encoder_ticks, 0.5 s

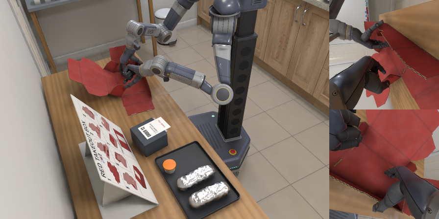R joints 8 40 -45 91 18 -104 39, 471 -40 37, -33 -1 -94, 94 3 -33, 96, tips 15 -10 123, 21 105 125, 4 106 125, -12 106 122, -28 105 102. L joints 64 37 -81 106 53 -51 -79, 531 126 77, 76 3 -65, -5 100 -1, 11, tips 15 -29 124, 15 -67 125, 6 -44 66, -10 -42 59, -22 -41 53. Torso joints 586. Base. Camera 558 1266 916, -13 -73 -67, -97 24 -6
2137,2500,1533,3079,2255,867,2495,96,15,-10,123,21,105,125,4,106,125,-12,106,122,-28,105,102,2780,2466,1123,3258,2652,1469,1153,11,15,-29,124,15,-67,125,6,-44,66,-10,-42,59,-22,-41,53,586,0,0,2048

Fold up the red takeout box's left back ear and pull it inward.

2136,2498,1536,3060,2265,869,2491,96,15,-8,123,21,106,124,2,119,124,-12,107,122,-28,104,103,2837,2507,1187,3293,2892,1335,1171,34,15,-13,124,16,-81,125,6,-44,73,-10,-41,64,-21,-39,59,585,0,0,2048
